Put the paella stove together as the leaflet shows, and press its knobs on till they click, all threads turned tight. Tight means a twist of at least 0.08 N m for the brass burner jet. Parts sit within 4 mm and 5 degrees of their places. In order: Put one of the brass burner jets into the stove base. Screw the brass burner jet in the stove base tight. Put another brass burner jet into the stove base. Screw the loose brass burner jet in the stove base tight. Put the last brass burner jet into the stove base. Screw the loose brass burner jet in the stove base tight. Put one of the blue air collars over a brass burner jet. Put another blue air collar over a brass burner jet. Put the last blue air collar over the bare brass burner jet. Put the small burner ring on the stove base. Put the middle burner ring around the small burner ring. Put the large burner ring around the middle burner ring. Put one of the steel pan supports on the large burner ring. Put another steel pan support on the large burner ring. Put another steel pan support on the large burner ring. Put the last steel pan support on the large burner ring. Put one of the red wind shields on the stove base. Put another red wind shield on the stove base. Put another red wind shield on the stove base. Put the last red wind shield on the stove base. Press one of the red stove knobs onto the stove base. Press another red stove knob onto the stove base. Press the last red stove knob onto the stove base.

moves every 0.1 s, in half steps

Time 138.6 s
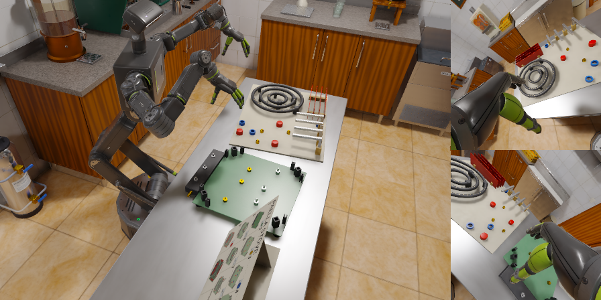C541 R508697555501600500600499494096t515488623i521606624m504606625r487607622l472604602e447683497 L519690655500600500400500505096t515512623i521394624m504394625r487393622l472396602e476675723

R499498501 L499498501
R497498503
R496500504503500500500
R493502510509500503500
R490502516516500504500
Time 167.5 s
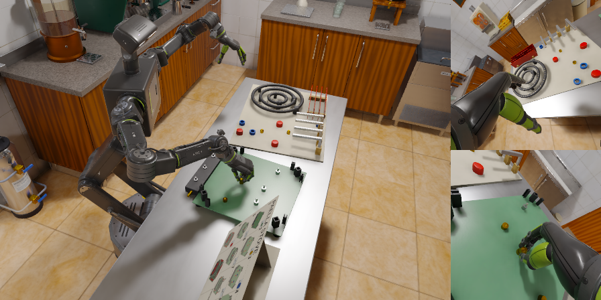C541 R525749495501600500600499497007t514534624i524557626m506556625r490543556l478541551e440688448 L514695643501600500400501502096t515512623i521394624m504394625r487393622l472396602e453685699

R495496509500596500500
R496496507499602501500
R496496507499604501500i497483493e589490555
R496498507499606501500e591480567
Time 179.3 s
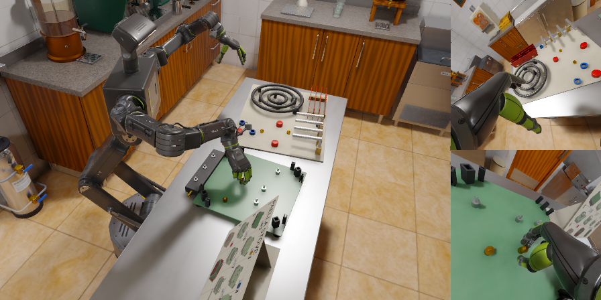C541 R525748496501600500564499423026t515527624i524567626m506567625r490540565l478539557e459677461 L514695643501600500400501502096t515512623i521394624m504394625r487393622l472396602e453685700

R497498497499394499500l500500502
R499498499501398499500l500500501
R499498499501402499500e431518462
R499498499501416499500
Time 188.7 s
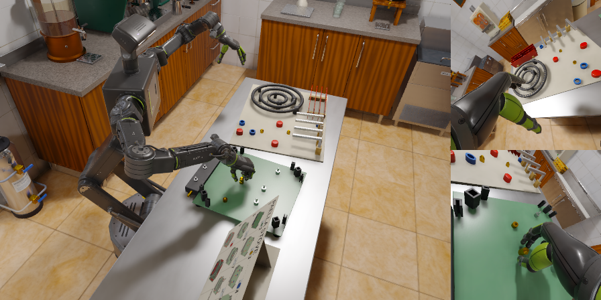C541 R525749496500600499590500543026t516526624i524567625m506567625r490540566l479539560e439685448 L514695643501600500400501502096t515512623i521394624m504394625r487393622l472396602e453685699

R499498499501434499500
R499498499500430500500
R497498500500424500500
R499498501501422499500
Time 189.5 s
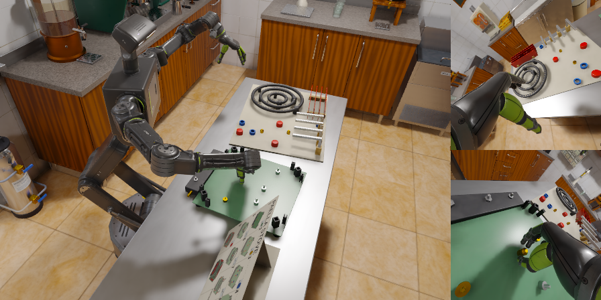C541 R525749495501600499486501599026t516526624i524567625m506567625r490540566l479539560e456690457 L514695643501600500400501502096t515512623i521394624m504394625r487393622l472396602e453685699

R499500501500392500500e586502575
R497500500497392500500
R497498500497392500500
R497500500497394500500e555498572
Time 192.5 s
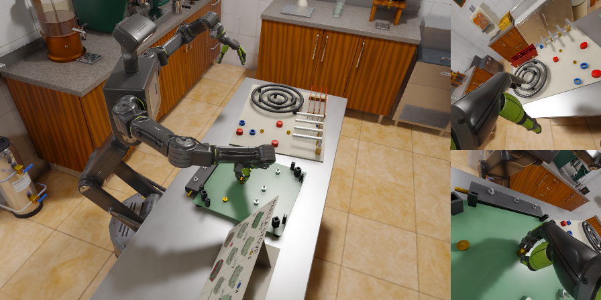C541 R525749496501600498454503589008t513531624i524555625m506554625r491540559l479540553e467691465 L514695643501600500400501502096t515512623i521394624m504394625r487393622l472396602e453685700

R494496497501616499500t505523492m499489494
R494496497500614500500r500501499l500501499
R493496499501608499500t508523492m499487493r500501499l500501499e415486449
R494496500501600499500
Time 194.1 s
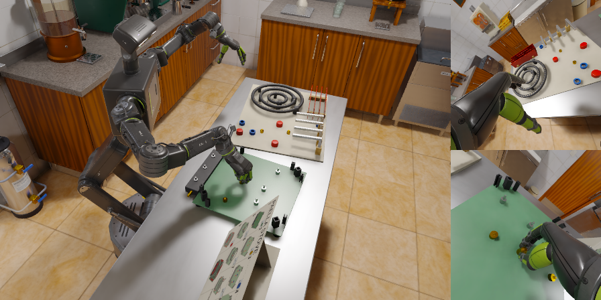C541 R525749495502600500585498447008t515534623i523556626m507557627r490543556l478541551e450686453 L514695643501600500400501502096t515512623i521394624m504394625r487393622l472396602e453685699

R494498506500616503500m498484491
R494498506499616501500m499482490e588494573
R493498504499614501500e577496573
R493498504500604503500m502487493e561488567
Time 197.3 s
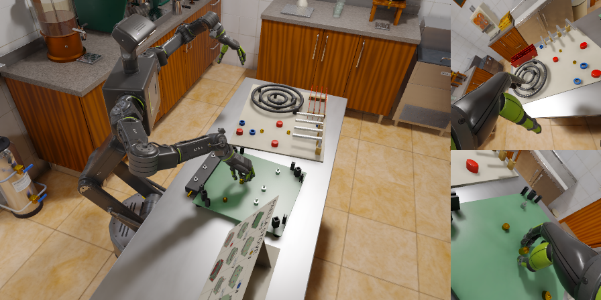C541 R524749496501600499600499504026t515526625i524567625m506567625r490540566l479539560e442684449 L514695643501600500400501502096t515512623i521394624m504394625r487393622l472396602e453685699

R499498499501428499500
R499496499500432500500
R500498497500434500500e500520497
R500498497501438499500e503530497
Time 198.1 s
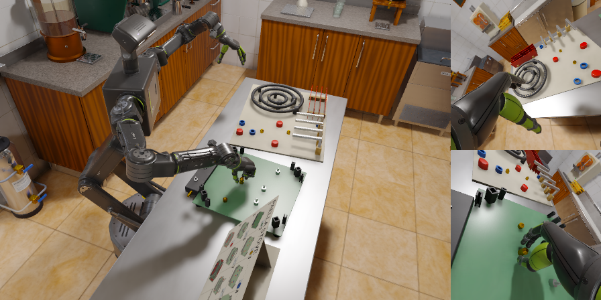C541 R525749495501600500578499562026t515526625i524567625m506567625r490540566l479539560e439688448 L514695643501600500400501502096t515512623i521394624m504394625r487393622l472396602e453685699

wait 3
R499500501
hold
hold
R499498501
hold
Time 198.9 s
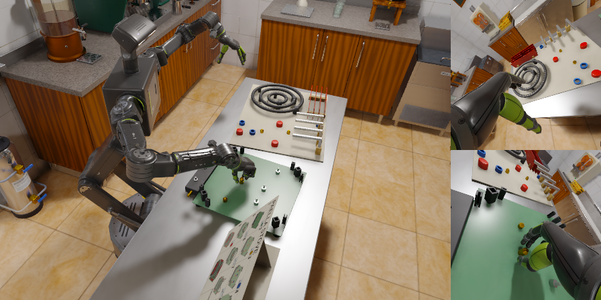C541 R525749496501600500578500562026t515526625i524567625m506567625r490540566l479539560e439688448 L514695643501600500400501502096t515512623i521394624m504394625r487393622l472396602e453685699

hold
Rt500506500i500495500m500496500
hold
Rt500506500i500495500m500495500
Rt500506500i500495500m500495500
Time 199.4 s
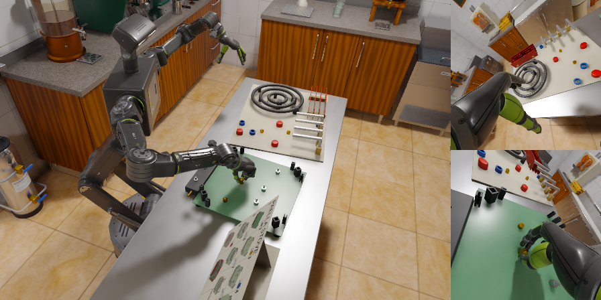C541 R525749496501600500578500562015t515532625i524561625m506562625r490540566l479539560e439688448 L514695643501600500400501502096t515512623i521394624m504394625r487393622l472396602e453685699

Rt500501500i500495500m500495500
Ri500495500m500495500
Ri500494500m500501500
Ri500494500m500501499
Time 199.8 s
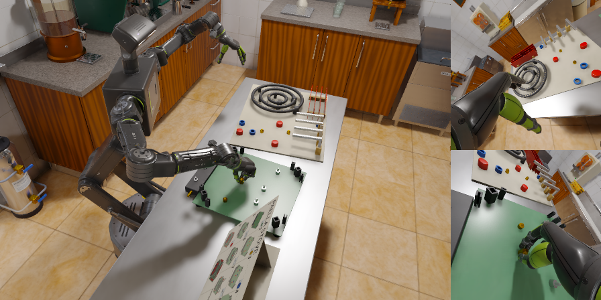C541 R525749496501600500578499562011t515531625i524555626m506560626r490540566l479539560e439688448 L514695643501600500400501502096t515512623i521394624m504394625r487393622l472396602e453685699

Rt500503499m500498499
Rt500511497i499497498m500494498r500500499l500500499
Rt501517495i498495497m500491497r500500497l501500497
Rt501519493i498494496m499490496
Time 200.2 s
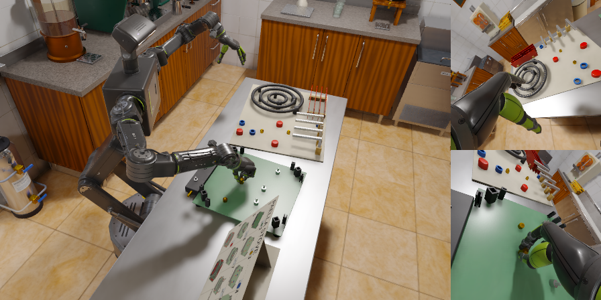C541 R525749496501600499578500562007t516534624i523552625m507560625r490540564l479539558e439688448 L514695643501600500400501502096t515512623i521394624m504394625r487393622l472396602e453685699

R499496501500510500500t501518494r500500497l501501497
R499496501499530499500t501517494r500500497l501501497
R500496500499548499500i499495498m500490496
R500496500500560500500i499496499r500500497l500500498
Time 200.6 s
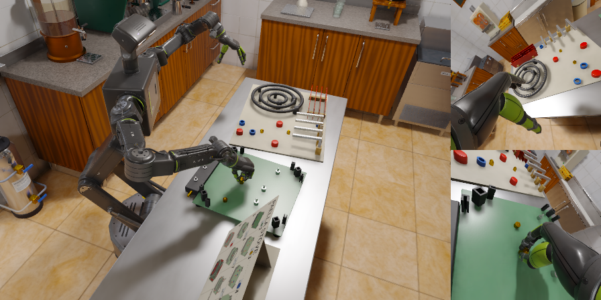C541 R525749496501600499591499541006t514535624i523551624m506560626r490540561l479540555e438687447 L514695643501600500400501502096t515512623i521394624m504394625r487393622l472396602e453685699

R499496499500568500500e503508500
R499496499500572500500i499498499m499487494r500501497l500500498
R500498497501578499500t506519494i499497499m498485493l500501498
R500498497500580500500t508521493m498482492
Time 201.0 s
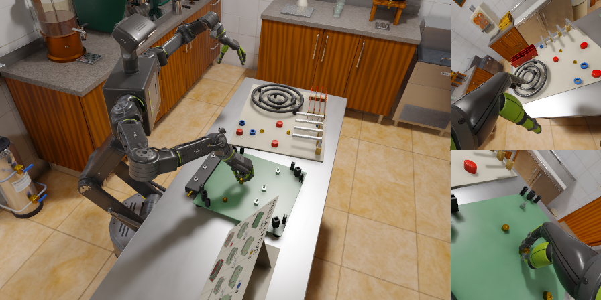C541 R525749496501600500599499488005t511536624i522549624m506562626r490541558l479540552e441688448 L514696643501600500400501502096t515512623i521394624m504394625r487393622l472396602e453685699

R498498496500576500500t509523491i499496498m498481491r500501499l500501499
R498498496500556500500l500501499e540486522
R497498494500538500500t504520492m500479490r499501499
R497496494500530500500i500498500r499501499
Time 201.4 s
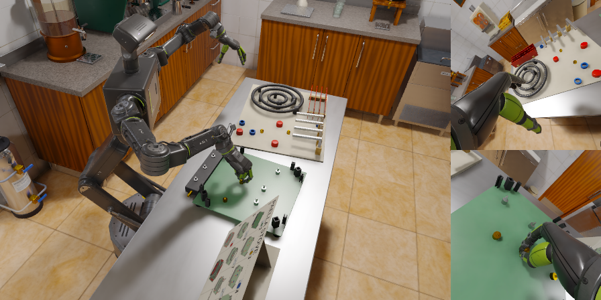C541 R525749497502600499588498452002t515538624i522547623m508563627r490542557l478541551e449686452 L514696643501600500400501502096t515512623i521394624m504394625r487393622l472396602e453685699

R497498497500494500500
Ri500499500m496480490r500501499
R496498499
hold
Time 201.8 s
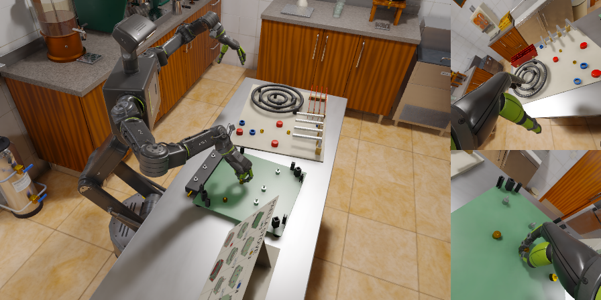C541 R525749496503600499590497457002t515538624i523547623m509563627r490542556l478542551e449687452 L514695643501600500400501502096t515512623i521394624m504394625r487393622l472396602e453685699

Ri499500499m495479489r500501500
Rt503515495i499500500m496484493
Rt501504499i500500501m501496499r500500499
R496496496t501498500i501501500m507502500r500499500
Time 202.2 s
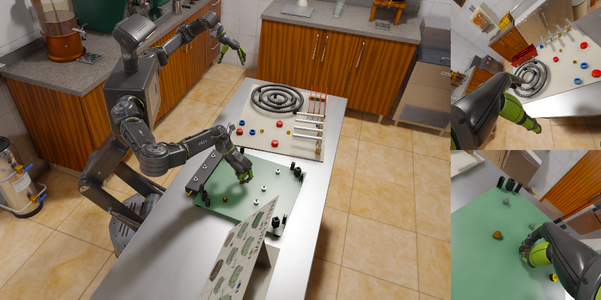C541 R525749497503600499590497457004t515537624i523548624m507564627r490543556l478542551e449687452 L514695643501600500400501502096t515512623i521394624m504394625r487393622l472396602e453685699

Rt501497500i501503500m504503500
Rt501495500i501507500m502504499
Rt500489500i501520501m499509498r500499502l501498503
Ri501521501m498507498r500499506l501498506
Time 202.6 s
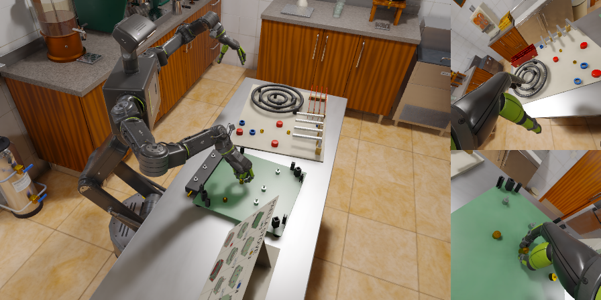C541 R525749496502600499590497457022t515529624i524561624m509571626r490541557l479540553e449687452 L514695643501600500400501502096t515512623i521394624m504394625r487393622l472396602e453685699

Ri500520500m498501499r500499505
Ri499506501m498496500l500500502
R499486504i499498501r500500502l500500502
R500462508500498500500i500495501r500500502
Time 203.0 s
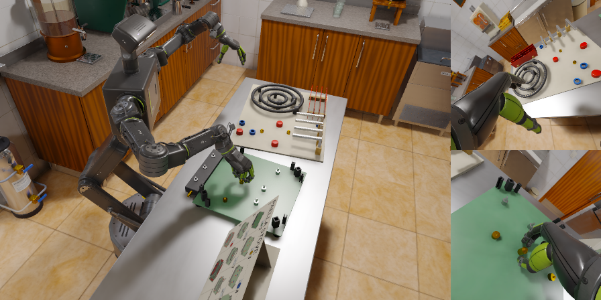C541 R525747496502600499590498457030t515525624i523570625m506569625r490541562l479539557e448686452 L514695643501600500400501502096t515512623i521394624m504394625r487393622l472396602e453685699

R508446530500488500500r500500502l500499502
R517444563500472500500r500500502l500500502
R526456594500460500500r500500502e546472533
R533474612500450500500r500500502e558474544
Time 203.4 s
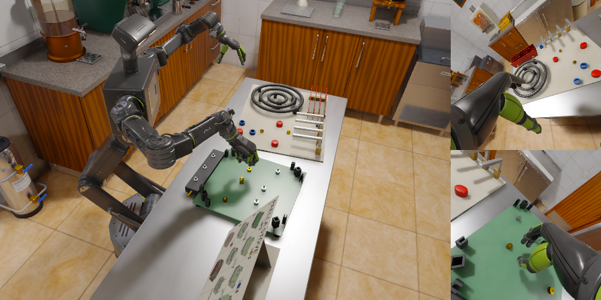C541 R530737512502600500598498479029t515525624i524568625m506569625r490541565l478539559e454682456 L514695643501600500400501502096t515512623i521394624m504394625r487393622l472396602e453685699

R536488618500444500500e559484548
R535494617501440501500e558496550
R534496618503436500500e556498554
R534496618501434499500
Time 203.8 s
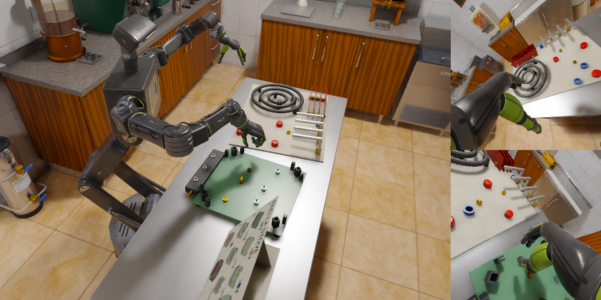C541 R538736537501600500597499524029t515525624i524568625m506569625r490541566l478539560e467679467 L514695643501600500400501502096t515512623i521394624m504394625r487393622l472396602e453685699

R534498618501434499500
R536500618503434500500
R536500618501436499500
R536502615501440499500
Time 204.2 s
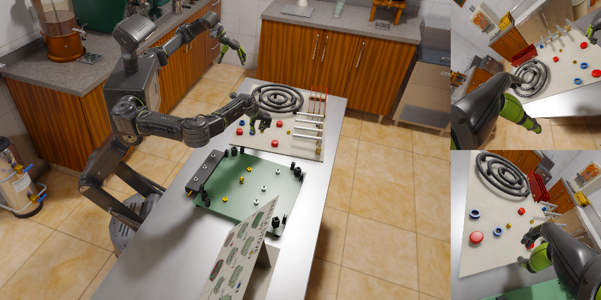C541 R546736563501600499575500566029t515525624i524568625m506569625r490541566l478539560e480683484 L514695643501600500400501502096t515512623i521394624m504394625r487393622l472396602e453685699

R535508614501446499500e550536606
R533518607501454499500e541540611
R524526582501466499500e526542591
R512536548503482500500e512538556
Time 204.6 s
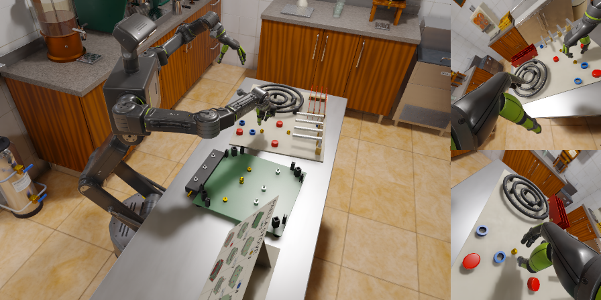C541 R553740584500600499551501586029t515525624i524568625m506569625r490541566l478539560e489691506 L514696644501600500400501502096t515512623i521394624m504394625r487393622l472396602e453685700

R505532518501494499500e505524527 Le499500501
R500516503501498499500e500514508
Re500504506
hold
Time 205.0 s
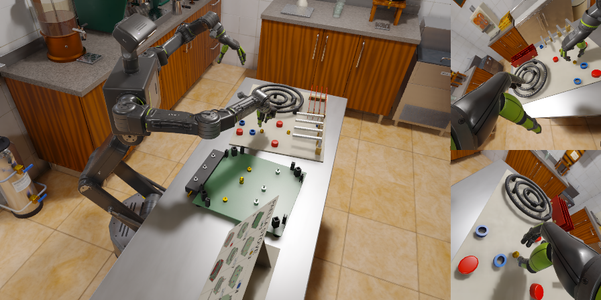C541 R553744585501600500550500587029t515525624i524568625m506569625r490541566l478539560e489694510 L514696643501600500400501502096t515512623i521394624m504394625r487393622l472396602e453685700

hold
hold
hold
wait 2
R497498494
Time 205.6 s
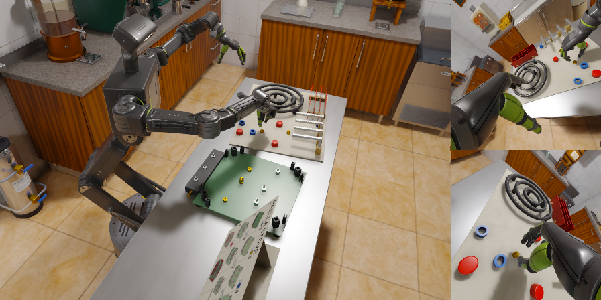C541 R553744586501600500550500587029t515525624i524568625m506569625r490541566l478539560e489693510 L514696643501600500400501502096t515512623i521394624m504394625r487393622l472396602e453685699

hold
hold
hold
R499512499
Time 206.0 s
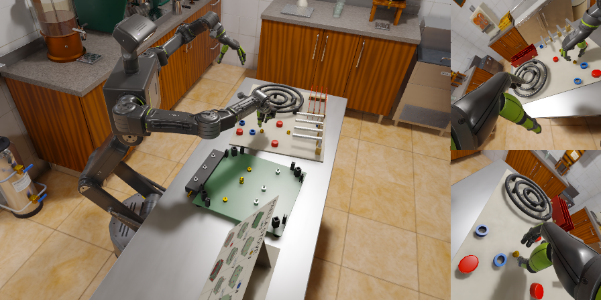C541 R553744585501600500550500587029t515525624i524568625m506569625r490541566l478539560e489694509 L514696643501600500400501502096t515512623i521394624m504394625r487393622l472396602e453685699

R500526497499500499500
R501538496
R500540497499500499500
R499536499
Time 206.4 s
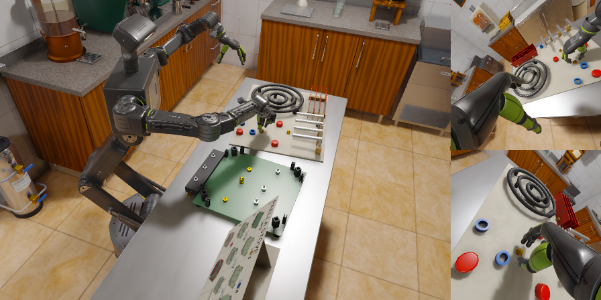C541 R554751585501600499550500587029t515525624i524568625m506569625r490541566l478539560e489698510 L514696643501600500400501502096t515512623i521394624m504394625r487393622l472396602e453685699

R499524499
R497512497
hold
hold
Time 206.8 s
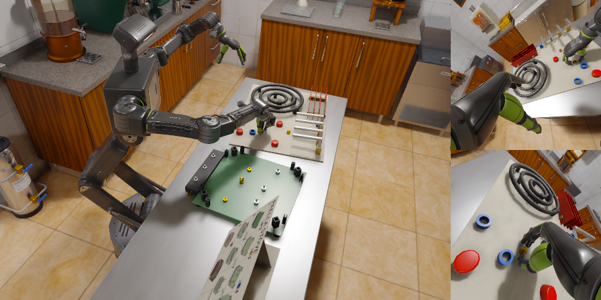C541 R554755585501600499550500587029t515525624i524568625m506569625r490541566l478539560e489700510 L514696643501600500400501502096t515512623i521394624m504394625r487393622l472396602e453685699

hold
Rt500504500i500495500m500495500
hold
Ri500495500m500495500
Rt500503500i500495500m500495500
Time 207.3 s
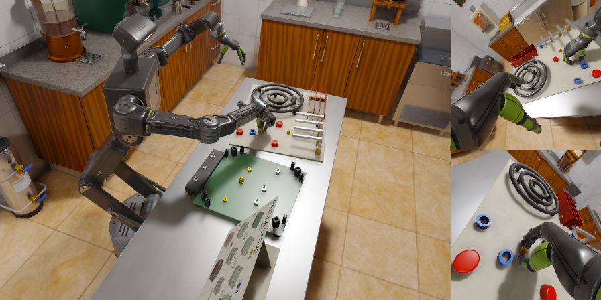C541 R554755585501600499550500587020t515528624i524564625m506564625r490541566l478539560e489700510 L514696643501600500400501502096t515512623i521394624m504394625r487393622l472396602e453685699

Rt500503500i500495500m500495500
Rt500503500i500495500m500495500
R499498499t500503500i500494500m500495500
Rt500504500i500494500m500495500
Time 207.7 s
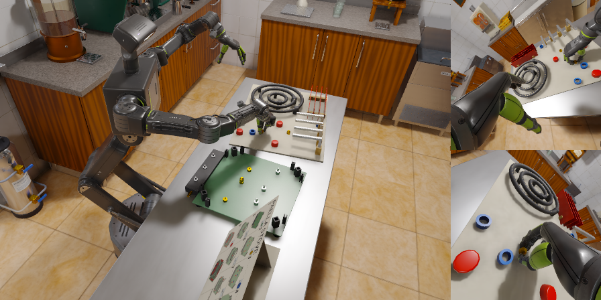C541 R554755585502600499550500587013t515531624i524558626m506558626r490541566l478539560e489700510 L514696643501600500400501502096t515512623i521394624m504394625r487393622l472396602e453685699

Rt500501500i499499500m500499500
Rt500505499i499498499m500498499l501500499
Rt501510497i499497498m500496497r500500497l501500497
Rt501512496i499495498m500495497
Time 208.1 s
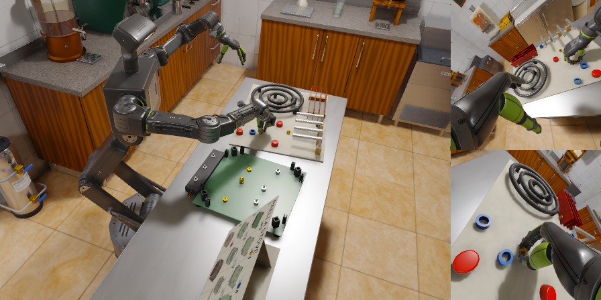C541 R554755585501600499550500587010t515531624i524557626m506557626r490541565l479539558e489700510 L514696643501600500400501502096t515512623i521394624m504394625r487393622l472396602e453685699

Rr500500497
Rt500511497i499494498m499494498r500500497l500500498
Rl501500498
Rr500500497l501501498
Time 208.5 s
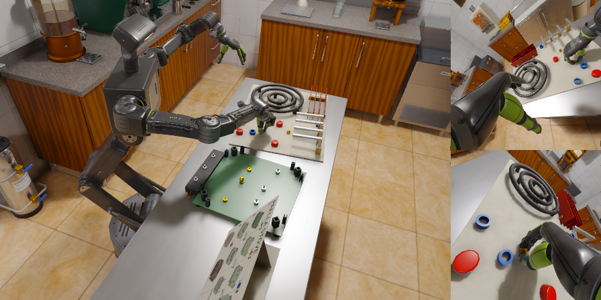C541 R554755585501600499550500587009t515533624i524556625m506557625r490541561l479539555e489700510 L514696643501600500400501502096t515512623i521394624m504394625r487393622l472396602e453685699

Rm500494497r500500497l500501498
R497490497
R497478497r500501497l500500498
R497464494
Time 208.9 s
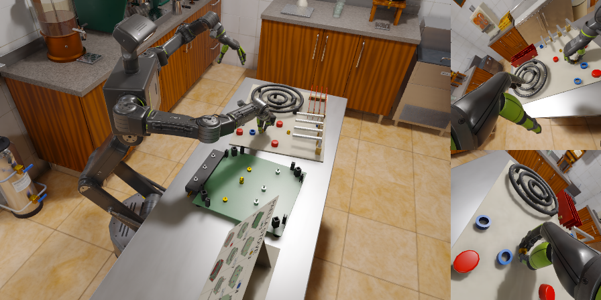C541 R554753585501600499550500587009t515533624i524556625m506557625r490541558l479540553e489699510 L514696643501600500400501502096t515512623i521394624m504394625r487393622l472396602e453685699

R494454489500498500500l500501498
R487444471500492500500e497472472
R476436450500484500500r499501499e491470452 Le500500500
R469440426501478499500e483478431
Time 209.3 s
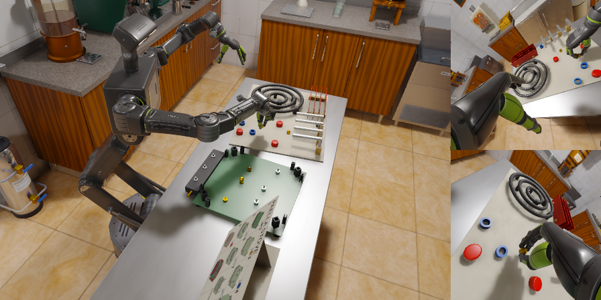C541 R552742579502600499545500589009t515533624i524556625m506557625r490542556l478541551e488693503 L514695643501600500400501502096t515512623i521394624m504394625r487393622l472396602e453684700

R461460405500474500500e476494418 Le503502497
R457476392500472500500e469504414
R452490388500470503500e464514419
R452490388501468501500e463512426
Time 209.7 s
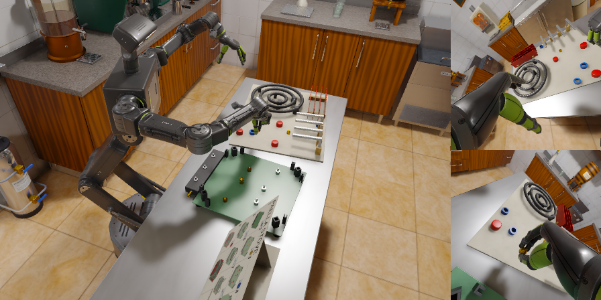C541 R543736558502600499526500596009t515533624i524556625m506557625r490542556l478541551e481693485 L514695643501600500400501502096t515512623i521394624m504394625r487393622l472396602e453684700

R452498391500466500500e460514434
R452500388499464501500e461512440
R452500388499464501500e459512447
R452498388500464503500e462504453
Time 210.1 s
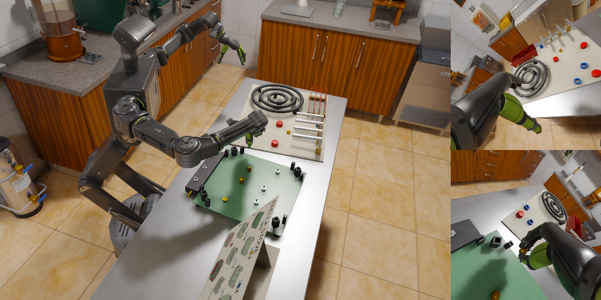C541 R533736534502600499501501600009t515533624i524556625m506557625r490542556l478541551e472695471 L514695643501600500400501502096t515512623i521394624m504394625r487393622l472396602e453685700

R454500389500464503500
R455502388499464501500
R452500388499464501500
R452500388499466501500
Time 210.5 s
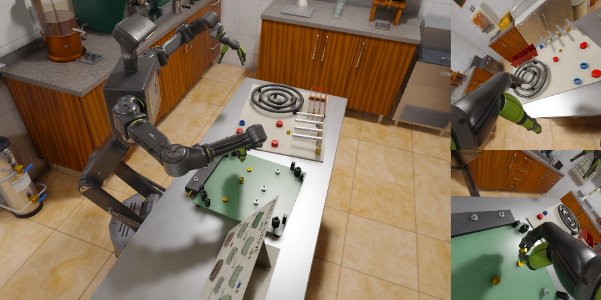C541 R523736510502600499475501597009t515533624i524556625m506557625r490542556l478541551e463696462 L514695643501600500400501502096t515512623i521394624m504394625r487393622l472396602e453685700

R454502389500468500500e467496471
R454502389499468501500
R455504391499472501500
R457512395499474501500
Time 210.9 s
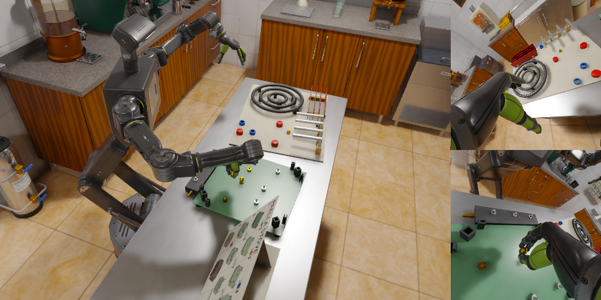C541 R514737487502600500454501589009t515533624i524556625m506557625r490542556l478541551e455696456 L514695643501600500400501502096t515512623i521394624m504394625r487393622l472396602e453685700

R458520402499478501500
R467528427499484501500
R479536458499490501500
R493530485
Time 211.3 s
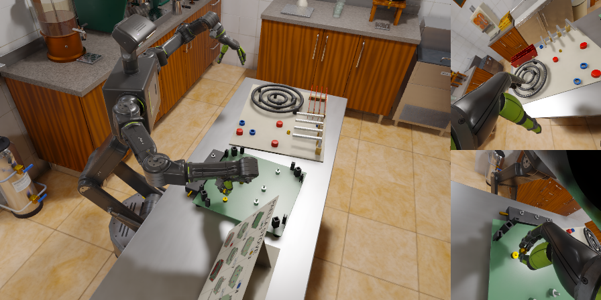C541 R507743471501600500443501582009t515533624i524556625m506557625r490542556l478541551e451698453 L514695643501600500400501502096t515512623i521394624m504394625r487393622l472396602e453685700

R497516497
hold
hold
hold
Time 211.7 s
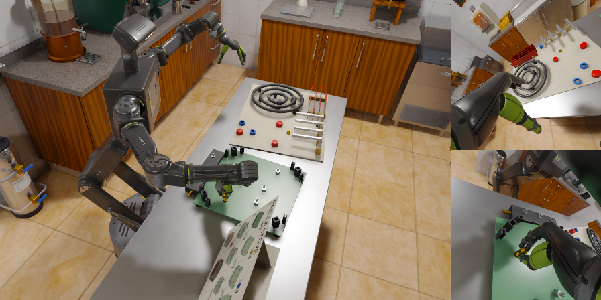C541 R507745471501600499443501582009t515533624i524556625m506557625r490542556l478541551e451699453 L514695643501600500400501502096t515512623i521394624m504394625r487393622l472396602e453685699

hold
hold
R499496504
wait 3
R499498501
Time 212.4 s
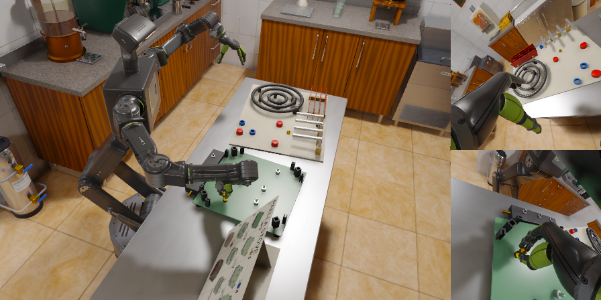C541 R507745471501600499443501582009t515533624i524556625m506557625r490542556l478541551e451699453 L514695643501600500400501502096t515512623i521394624m504394625r487393622l472396602e453685700

R501498501e506494503
R504500501501500501500e509492505
R504502501e506498506
R501504501
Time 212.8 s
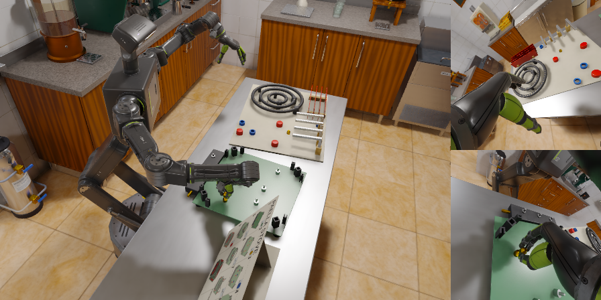C541 R508746471500600500443500582009t515533624i524556625m506557625r490542556l478541551e452698454 L514696643501600500400501502096t515512623i521394624m504394625r487393622l472396602e453685700

R499506501
R496508502
R496510502
R499498501
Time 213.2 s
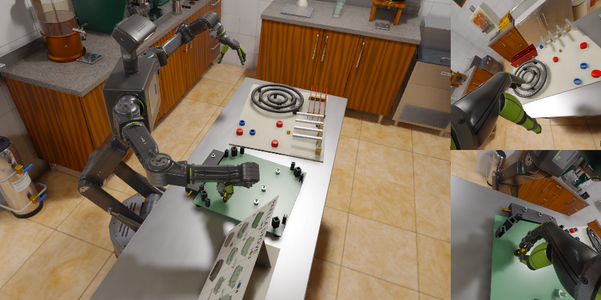C541 R508747471500600500443500582009t515533624i524556625m506556625r490542556l478541551e452699454 L514695643501600500400501502096t515512623i521394624m504394625r487393622l472396602e453685699

hold
hold
R497498500
hold
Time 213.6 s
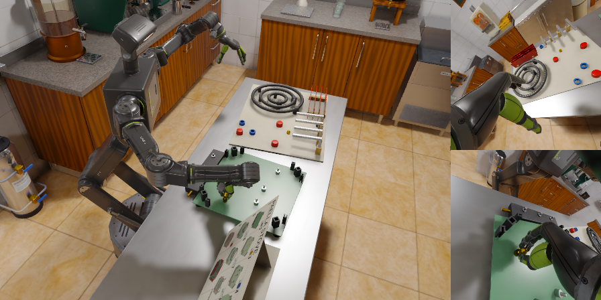C541 R508747471500600500443500582009t515533624i524556625m506557625r490542556l478541551e452699454 L514695643501600500400501502096t515512623i521394624m504394625r487393622l472396602e453685699

hold
hold
R497498497501500499500
R494498494501500496500
R494500494501500496500
